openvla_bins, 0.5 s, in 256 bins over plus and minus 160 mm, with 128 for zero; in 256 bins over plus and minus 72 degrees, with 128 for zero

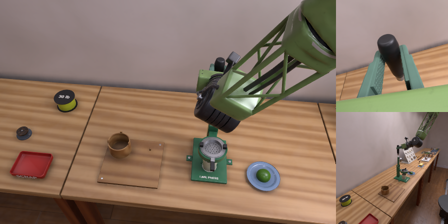R 148 -129 844, 14 -50 86, 99 15 -7, 28. Base. Camera 953, -1 -66 -75

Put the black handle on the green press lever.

137 133 135 132 129 122 0 128 128 128
